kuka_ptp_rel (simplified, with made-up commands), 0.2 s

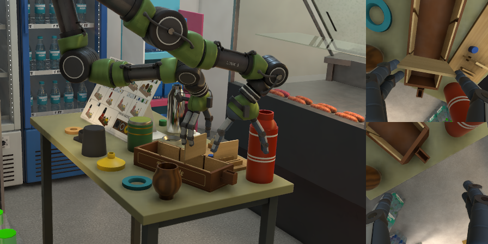R joints -15 51 26 10 -115 16, 629 -58 161, 0 0 -100, 100 0 0, 126, tips 0 -75 146, 12 74 147, -12 74 147. L joints -22 9 91 -37 -85 -111, 534 109 140, -1 0 -100, 67 75 -1, 96, tips 0 59 146, 12 -57 146, -12 -50 147. Torso joints 768. Base. Camera 250 -1534 666, 14 95 -28, 99 -13 5

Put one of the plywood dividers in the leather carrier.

R: PTP_REL {A1 0.00, A2 -0.06, A3 0.12, A4 0.01, A5 -0.06, A6 0.01}
L: PTP_REL {A1 0.09, A2 -0.32, A3 -0.39, A4 0.17, A5 0.71, A6 0.47}
L: GRIP(80.0)
L: SET_thumb({thumb_x 0.0, thumb_y -5.8, thumb_z 0.2})
L: SET_index({index_x 0.0, index_y 4.9, index_z 0.1})
L: SET_middle({middle_x 0.0, middle_y 4.3, middle_z 0.1})
